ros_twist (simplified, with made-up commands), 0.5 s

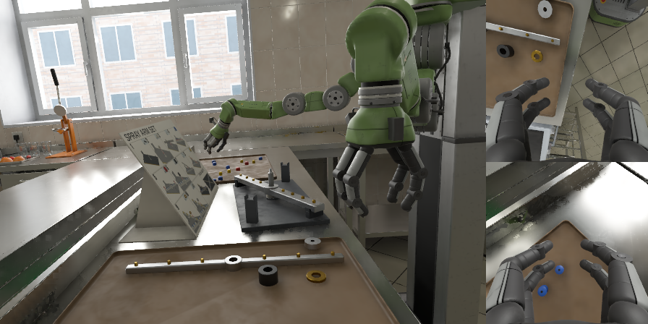R 751 -512 74, 47 -38 -79, -63 -78 0, 42, tips 18 -29 147, 18 29 147, -18 29 147, -18 -29 146. L 344 611 148, 0 0 -100, -98 -18 0, 55, tips 19 36 146, 18 -35 146, -18 -36 146, -18 35 146. Base. Camera 533 1102 327, 4 -98 -20, -100 -3 -7

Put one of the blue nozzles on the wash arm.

right_twist: {linear: {x: 0.001, y: -0.002, z: -0.002}, angular: {x: 0.00, y: 0.00, z: 0.00}}
right_gripper: {position: 0.042}
right_thumb: {thumb_x: 0.000, thumb_y: 0.000, thumb_z: 0.000}
right_index: {index_x: 0.000, index_y: 0.000, index_z: 0.000}
right_middle: {middle_x: 0.000, middle_y: 0.000, middle_z: 0.000}
right_ring: {ring_x: 0.000, ring_y: 0.000, ring_z: 0.000}
left_twist: {linear: {x: 0.000, y: -0.002, z: 0.001}, angular: {x: 0.00, y: 0.00, z: 0.00}}
left_gripper: {position: 0.055}
left_thumb: {thumb_x: 0.000, thumb_y: 0.000, thumb_z: 0.000}
left_index: {index_x: 0.000, index_y: 0.000, index_z: 0.000}
left_middle: {middle_x: 0.000, middle_y: 0.000, middle_z: 0.000}
left_ring: {ring_x: 0.000, ring_y: 0.000, ring_z: 0.000}
cmd_vel: {linear: {x: 0.000, y: 0.000}, angular: {z: 0.000}}
